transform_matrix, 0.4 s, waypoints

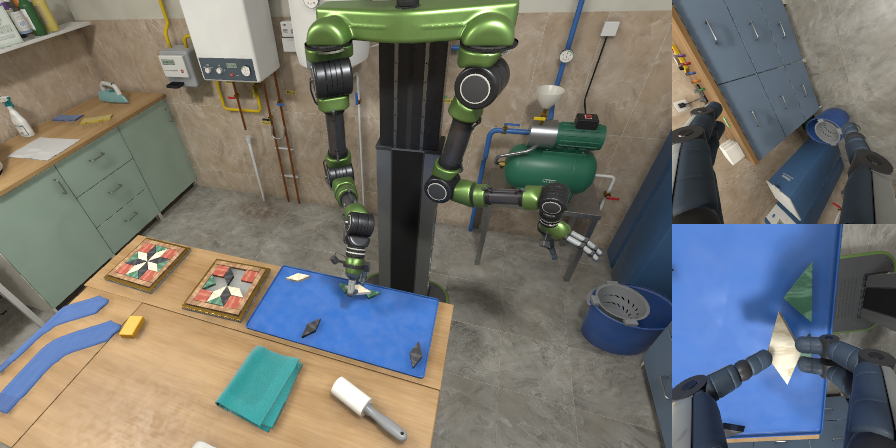R 428 -65 903, 0 1 -100, -100 2 0, 23, tips 0 -20 129, 12 19 131, -12 20 131. L 156 585 952, 17 68 -71, -48 -58 -66, 126, tips 0 75 145, 12 -74 147, -12 -74 147. Base. Camera 1182 211 1874, -70 -30 -65, -32 94 -9
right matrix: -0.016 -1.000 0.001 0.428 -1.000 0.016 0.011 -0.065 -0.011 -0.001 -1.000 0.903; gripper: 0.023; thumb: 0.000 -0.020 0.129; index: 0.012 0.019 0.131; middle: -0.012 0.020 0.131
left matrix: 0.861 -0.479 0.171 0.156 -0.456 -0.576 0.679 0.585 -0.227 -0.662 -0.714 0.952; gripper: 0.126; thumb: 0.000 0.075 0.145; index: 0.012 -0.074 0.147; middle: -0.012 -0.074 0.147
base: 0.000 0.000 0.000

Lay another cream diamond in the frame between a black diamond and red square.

right matrix: -0.571 -0.821 0.007 0.440 -0.821 0.571 0.002 -0.202 -0.006 -0.005 -1.000 0.903; gripper: 0.008; thumb: 0.000 -0.011 0.125; index: 0.012 0.012 0.128; middle: -0.012 0.013 0.128
left matrix: 0.861 -0.480 0.171 0.156 -0.455 -0.576 0.679 0.585 -0.227 -0.662 -0.714 0.951
